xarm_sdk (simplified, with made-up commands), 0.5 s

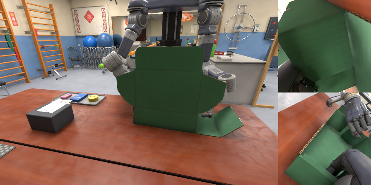R 472 -105 757, 0 0 -100, -2 100 0, 12, tips 15 34 123, 16 60 125, 4 60 125, -13 59 121, -27 58 110. L 546 131 779, 93 -11 -35, 11 99 -4, 14, tips 17 -26 107, 17 -67 108, 6 -43 74, -10 -40 66, -21 -39 59. Base. Camera 1011 24 1052, -90 -22 -38, -24 97 -2
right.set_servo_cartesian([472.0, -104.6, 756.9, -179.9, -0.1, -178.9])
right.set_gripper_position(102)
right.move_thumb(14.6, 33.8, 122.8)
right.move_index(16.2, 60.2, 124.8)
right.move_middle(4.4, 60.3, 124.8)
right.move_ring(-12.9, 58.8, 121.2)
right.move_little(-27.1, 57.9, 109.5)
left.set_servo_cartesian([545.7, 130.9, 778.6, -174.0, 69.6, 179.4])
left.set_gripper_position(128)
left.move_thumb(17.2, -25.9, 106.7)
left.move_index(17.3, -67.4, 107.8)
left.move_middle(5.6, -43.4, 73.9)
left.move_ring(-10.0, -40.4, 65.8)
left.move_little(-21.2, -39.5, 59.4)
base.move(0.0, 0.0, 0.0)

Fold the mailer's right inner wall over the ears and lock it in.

right.set_servo_cartesian([474.8, -105.0, 753.5, -179.9, -0.1, -179.3])
right.set_gripper_position(0)
right.move_thumb(19.5, 64.0, 108.8)
right.move_index(19.4, 36.5, 114.7)
right.move_middle(4.9, 50.1, 120.0)
right.move_ring(-11.8, 53.2, 119.1)
right.move_little(-27.2, 57.8, 109.5)
left.set_servo_cartesian([535.2, 129.9, 806.9, -174.0, 66.0, 179.4])
left.set_gripper_position(123)
left.move_thumb(16.9, -26.3, 106.9)
left.move_index(17.2, -67.2, 107.7)
left.move_middle(6.4, -43.2, 75.4)
left.move_ring(-10.0, -40.2, 65.4)
left.move_little(-21.8, -39.5, 59.0)
base.move(0.0, -0.1, 0.0)
